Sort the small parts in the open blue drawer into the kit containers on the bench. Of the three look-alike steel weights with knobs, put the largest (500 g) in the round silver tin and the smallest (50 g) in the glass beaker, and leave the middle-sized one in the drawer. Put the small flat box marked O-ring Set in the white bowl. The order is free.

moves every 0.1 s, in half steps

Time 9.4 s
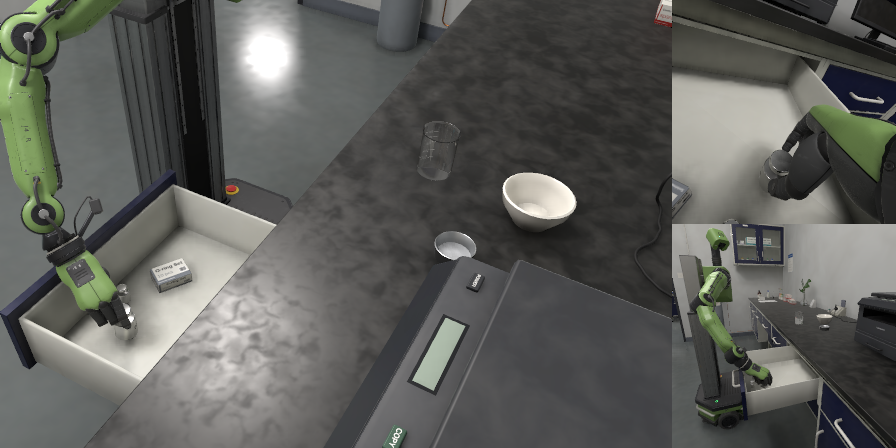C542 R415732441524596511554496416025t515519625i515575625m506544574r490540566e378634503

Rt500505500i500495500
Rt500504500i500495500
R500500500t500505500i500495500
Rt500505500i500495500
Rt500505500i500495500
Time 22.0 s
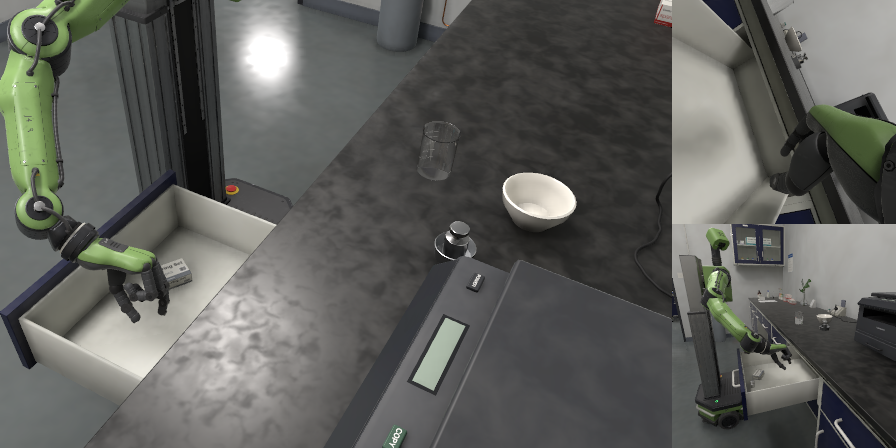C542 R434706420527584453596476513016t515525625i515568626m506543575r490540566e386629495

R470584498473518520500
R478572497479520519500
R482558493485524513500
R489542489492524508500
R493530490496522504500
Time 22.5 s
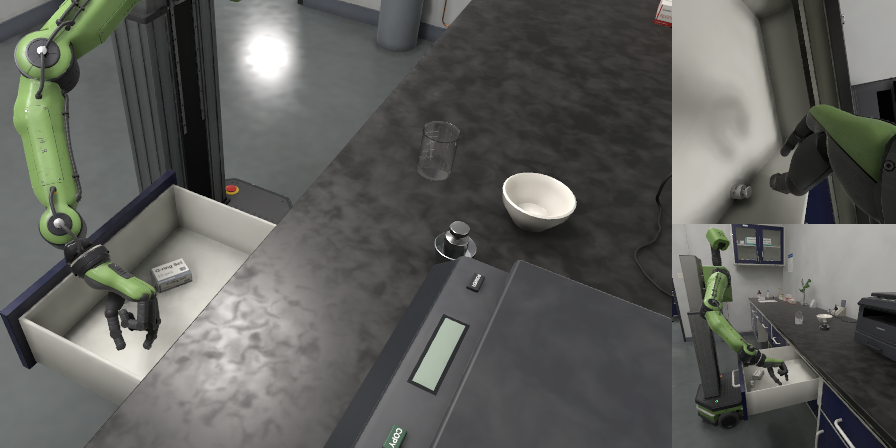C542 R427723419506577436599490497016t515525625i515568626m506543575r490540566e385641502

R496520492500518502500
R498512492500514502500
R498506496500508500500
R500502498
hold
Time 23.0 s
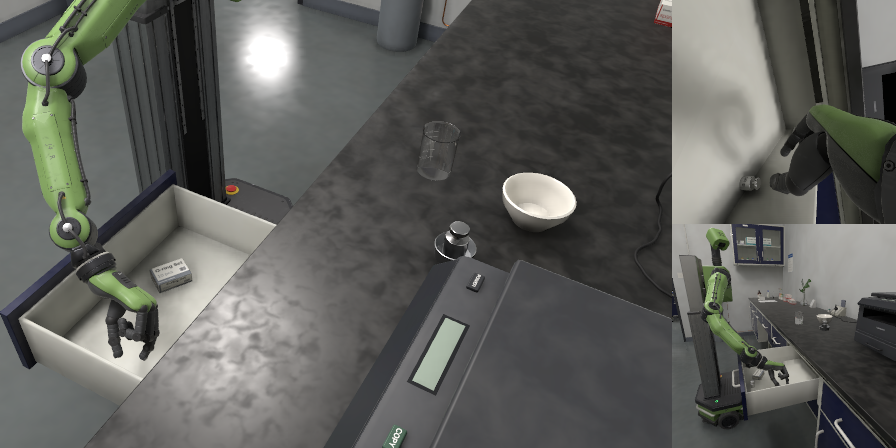C542 R426726417498576435599491487016t515525625i515568626m506543575r490540566e386645503

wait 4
R500498500
hold
hold
hold
R498504496502506500500
R496508492502512498500
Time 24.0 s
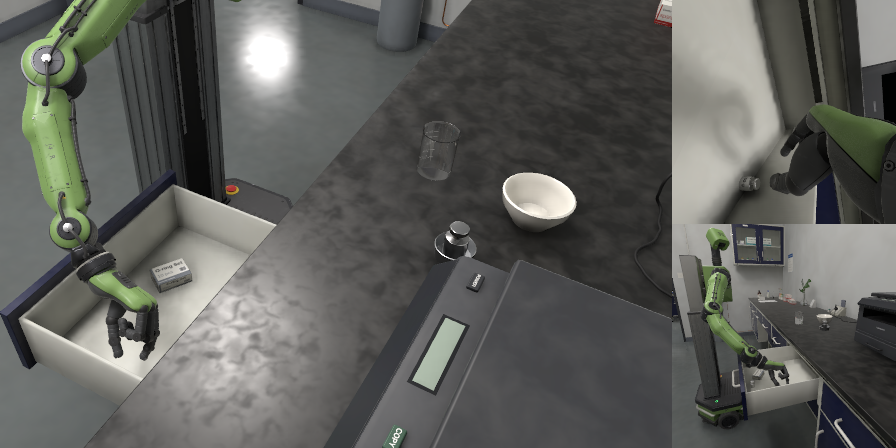C542 R426726417498577436599491486016t515525625i515568626m506543575r490540566e386645503

R497512490502518498500
R495514488500522496500
R495518488502524496500
R495522490502526496500
R497524490502526496500
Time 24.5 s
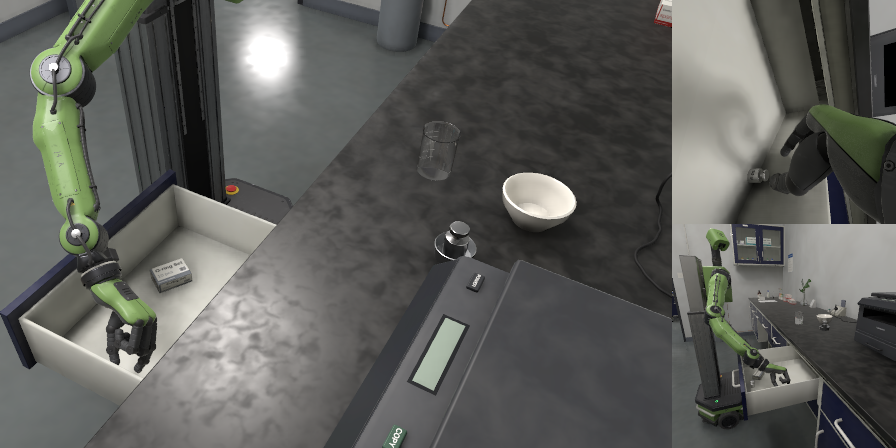C542 R424731414488578439594489467016t515525625i515568626m506543575r490540566e389650504

R495524488500524496500
R495522488500522498500
R495520490500518500500
R495516490500514500500
R494516492500512500500t500507500i500494500
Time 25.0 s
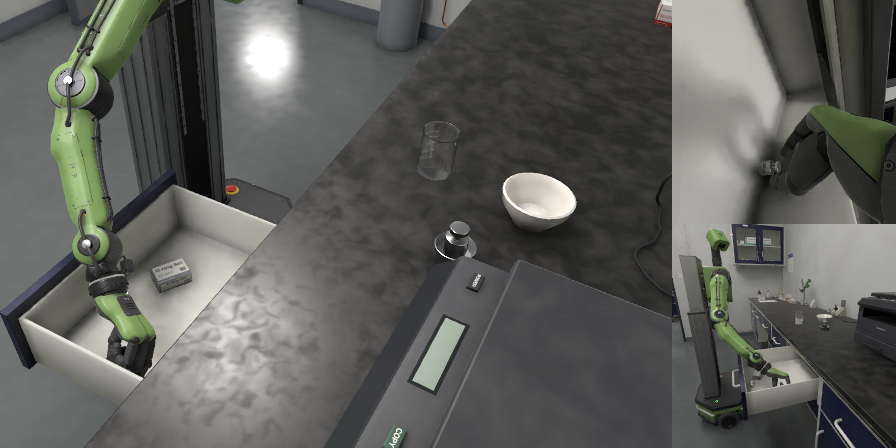C542 R423736411479579443586488451016t515525625i515568626m506543575r490540566e395656505

R496512492500510500500
R498508494500508500500t500507500i500493500
Rt501506500i501493500
Rt500506500i501493500
R500500500t500502499i500496499
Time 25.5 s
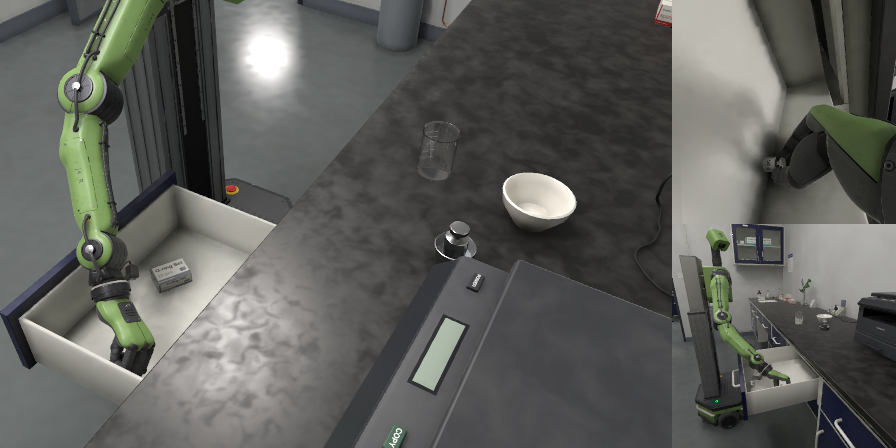C542 R422738410476579444583487446004t515533625i516560627m506543574r490540566e398658505

Rt501507497i501493497m500500499r500500499
Rt502513495i502488495m500500497r500500497
Rt502517494i502485494
Rt502516495m500500497r500500497
Rt502512496i502489496m500500497r500500497
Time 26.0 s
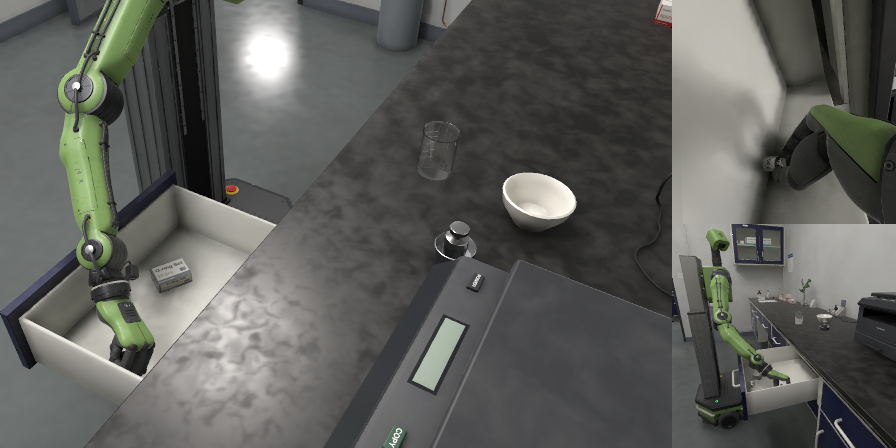C542 R422738410476579444583487446001t515535624i516558625m506544571r490540562e398658505

Rt501507498i501493498m500500497
R502492502500496500500m500500497r500500497
R504486508500490500500t501508498m500500497
R505478512500484502500m500500497r500501497
R507474516500478500500
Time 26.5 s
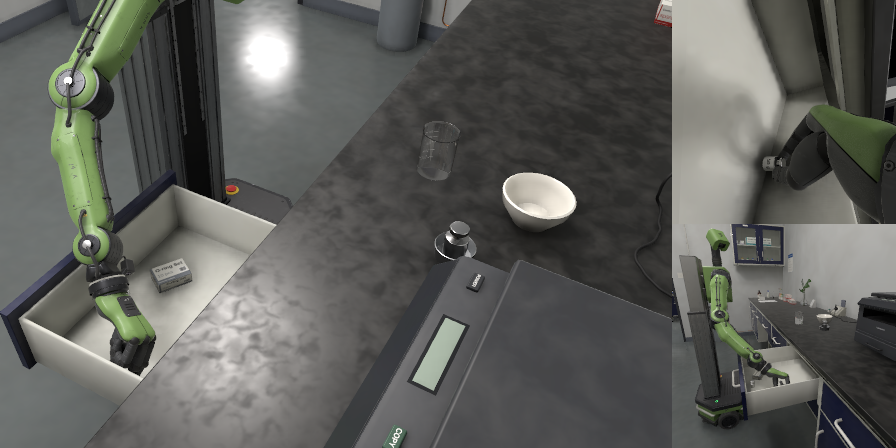C542 R423736411479579442586488451002t515534624i516559625m506544567r490541559e395656505

R511468519500474500500m500500497
R511468519500472500500r500501499
R507472514500474500500
R501476510498478498500
R494478506500482498500
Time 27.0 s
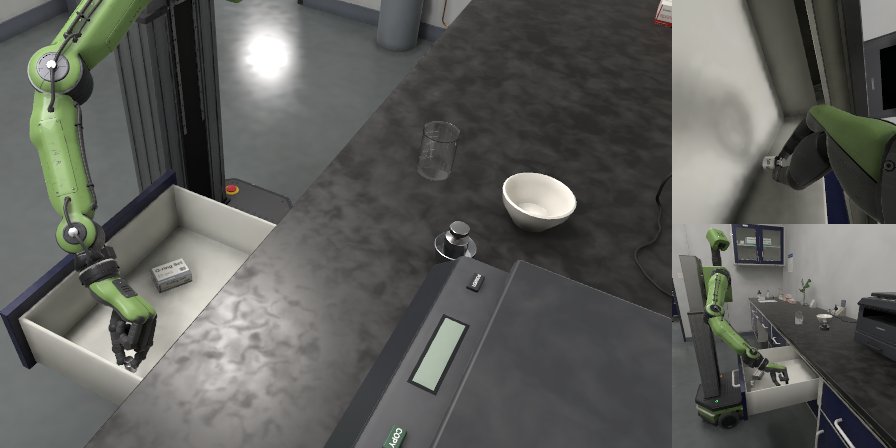C542 R425728415493579439595487473002t515534624i516559625m507544564r490542557e388648503

R490478499500488500500
R492486498500492502500
hold
hold
hold
R506496500504504502500
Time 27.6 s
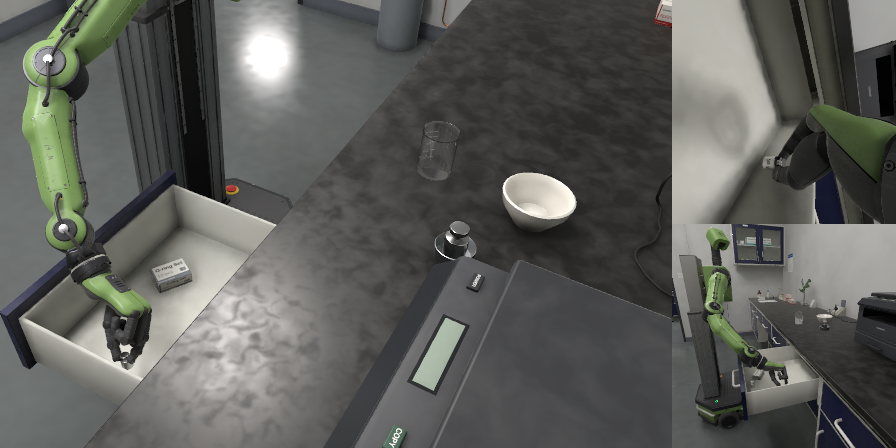C542 R424726415496578438597488478002t515534624i516559625m507544564r490542557e387645502

R514490503506508504500
R522484507508512506500
R523476513508516508500
R529468520509520511500i502491497m500501499r500501500
R534462528507524512500
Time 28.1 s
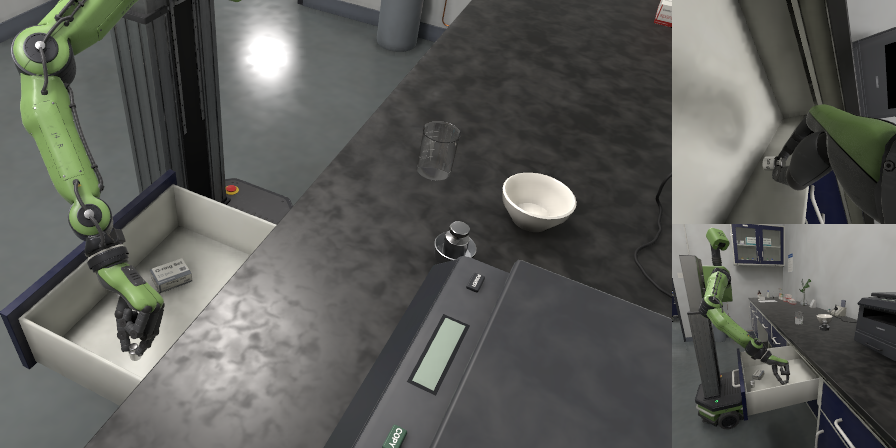C542 R428721417484582445594496466002t515534624i516559625m507544564r490542557e384636499

R538460534503526512500t501510497i502490497r500501499
R536456538499526512500t501512496i501488496
R534454542493526510500t501514495i501487495e520440471
R533452544488526507500t502516495i502485494e524450475
R533446546484526505500t502517495i503483494e527452476
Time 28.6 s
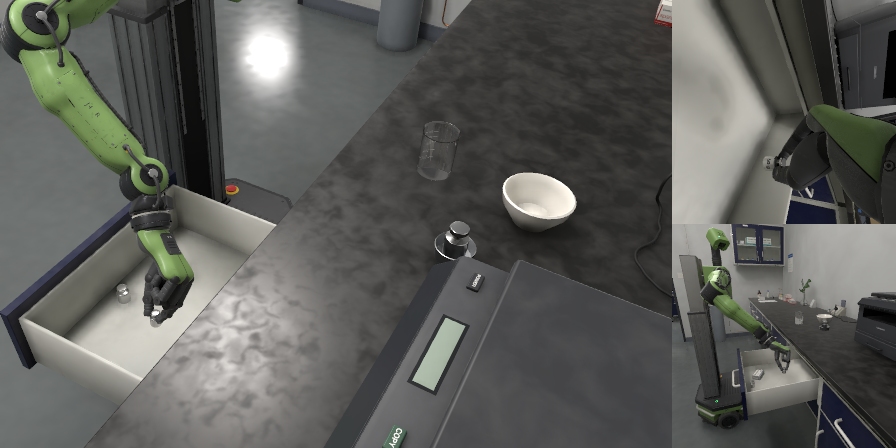C542 R437710427464578449584502445002t515535624i516558625m507545563r490543556e388620491

R533440548482524503500i503484494
R539434552480522501500t502517494e517480487
R547432557482518499500i503483493e489528511
R552432561486512497500
R560432562492506496500
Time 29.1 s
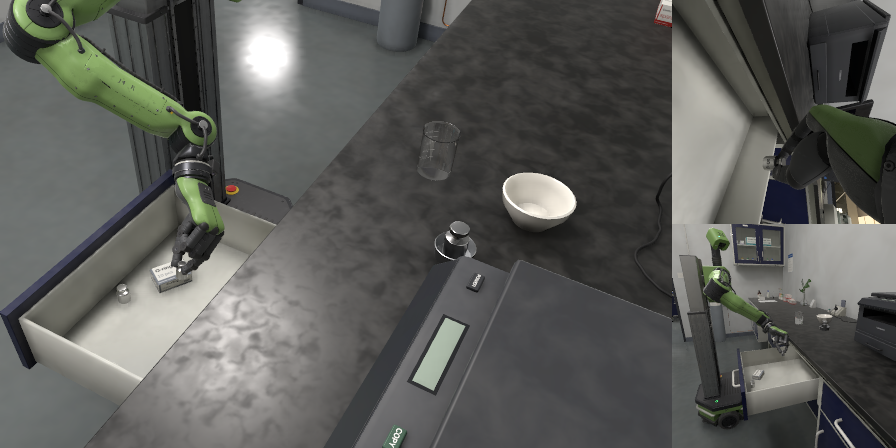C542 R448693441455570444573492432001t515535624i517558625m507545563r490543556e389619490

R569434560496500496500
R575438559500494494500
R577444557502488494500
R581448557504484494500
R585452555506480496500
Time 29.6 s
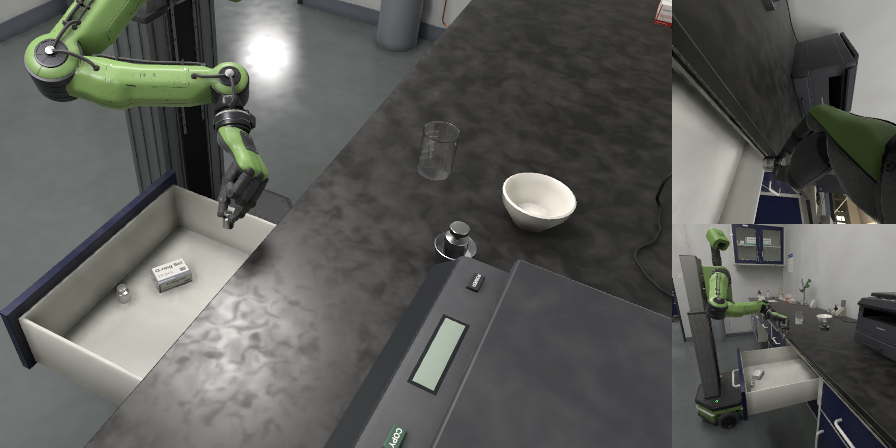C542 R467679457463573442576489436001t515535624i517558625m507545563r490543556e392642497

R587454553506478496500
R587458551506476496500t501512496i501488496m500500499
R589460551506474496500t501507498i500493498
R591462549506472498500
R593462548504470498500m500500501
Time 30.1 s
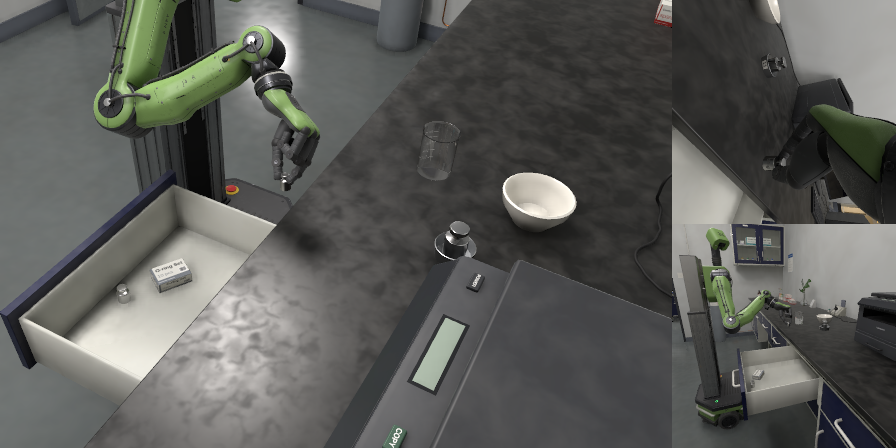C542 R490668470477577440588490453002t516535624i516559626m507545562r490543556e416667508

R593464548506470498500r500500501
R593466548506470500500
R593468548506470500500
R595468550506470500500
R595470550506468500500
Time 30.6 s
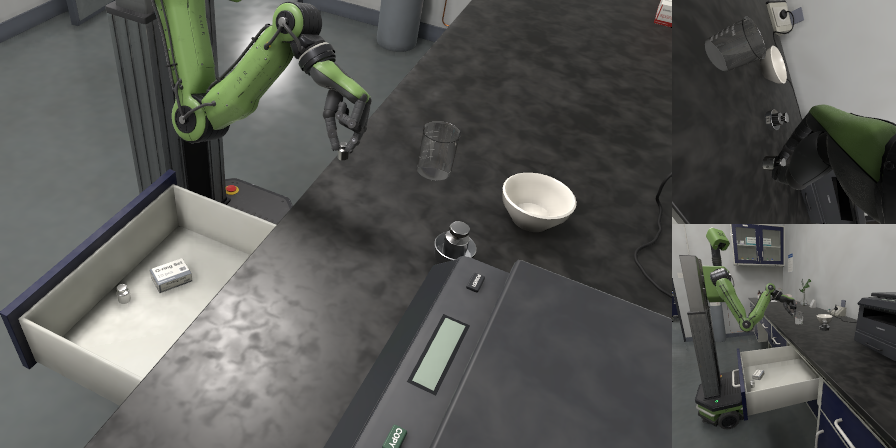C542 R515659483493580441597492478002t516535624i516559626m507545563r490543557e447676521

R595470550506468502500
R595474550504468502500
R597474550504468500500
R597478550502468502500
R595480548502468504500
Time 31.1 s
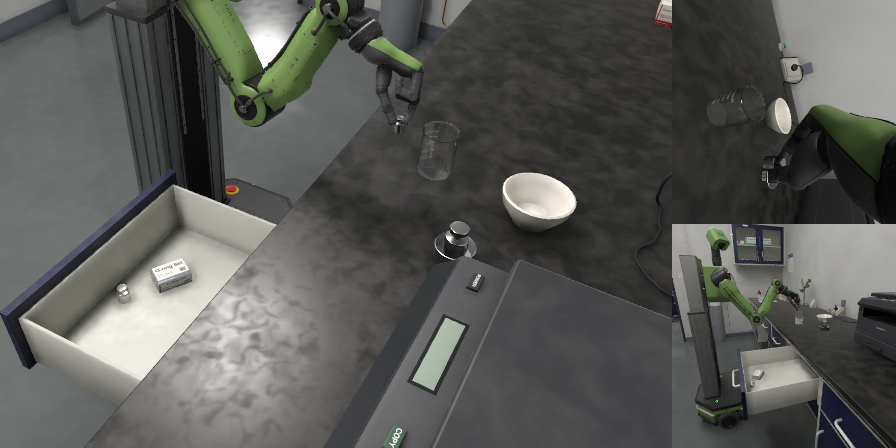C542 R540653495508582444600495506002t516535624i516559626m507545563r490543557e473671534

R589488545500470504500t500509497i501490496
R582494543500472504500t500511497i502488496r500500499
R568506538498476504500t500513496i502487495
R552514531498480504500t501515495i502485495m500500499
R533524520498488502500t502516494i503484494
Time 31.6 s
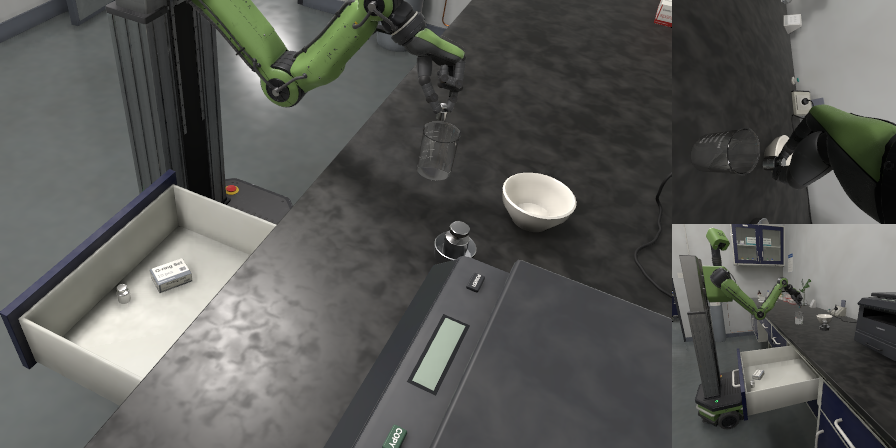C542 R559653505517582445596500528002t515535624i516558625m507545563r490543556e486665543

R517526511500494500500t501511496i502489496
R506520506500498500500t501507498i501492498
Rm500500501
hold
R500500500r500500501
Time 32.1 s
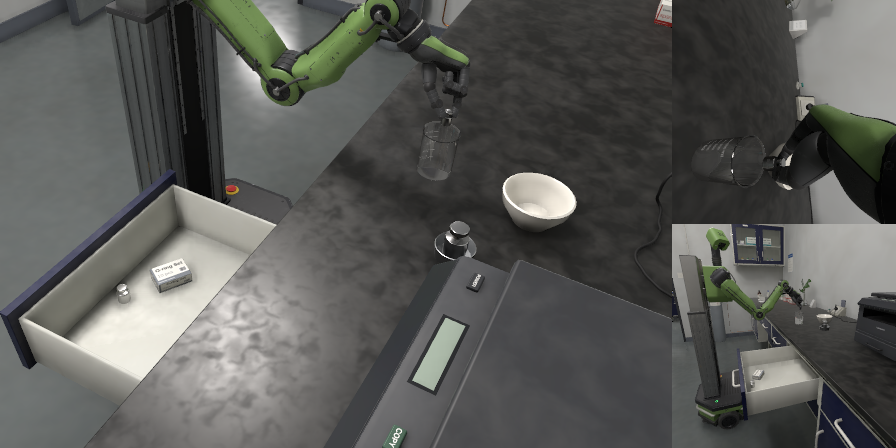C542 R561656507518582446595500531003t515534624i516558626m507545563r490543556e485666545

hold
hold
hold
R500502500
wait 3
R498514500
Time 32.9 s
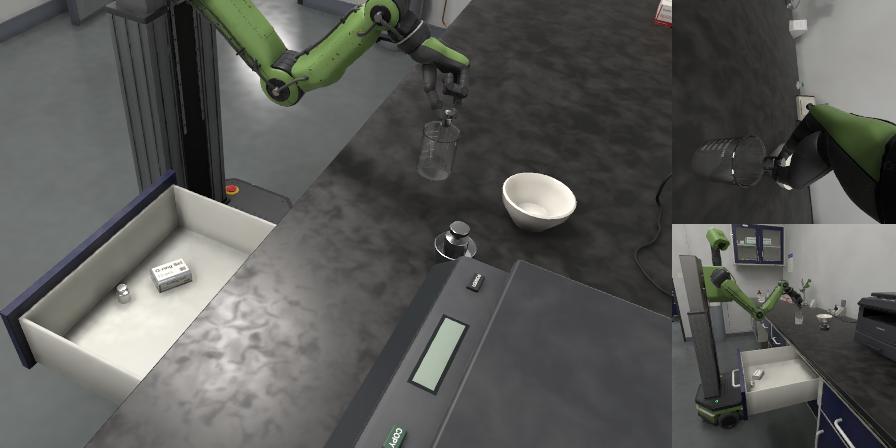C542 R561657507518582446595500531003t515534624i516558626m507545563r490543557e485666545

R498530498
R498542498
R500544500
R500544500
R500536500
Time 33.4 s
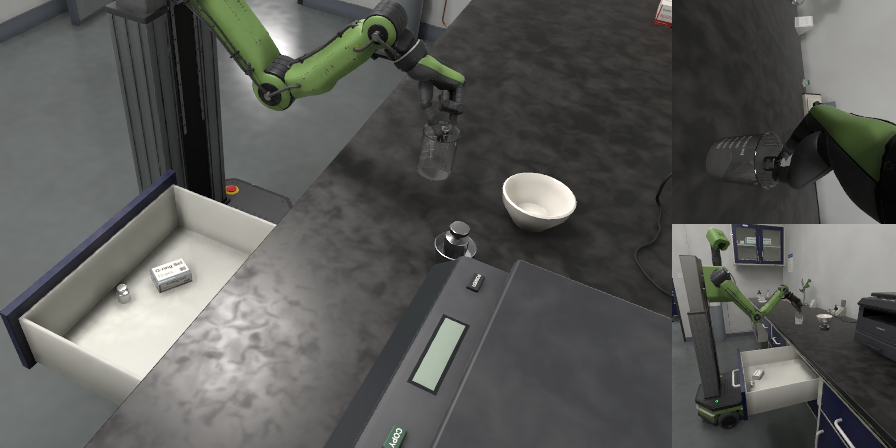C542 R561667506517582445595500531003t515534624i516558626m507545563r490543557e480670547

R500526500
R500518500500500500500t500506499i501494498
R500512500t500502499i500498499
Rt500499500i500501500
R500502502t500498500i500502500
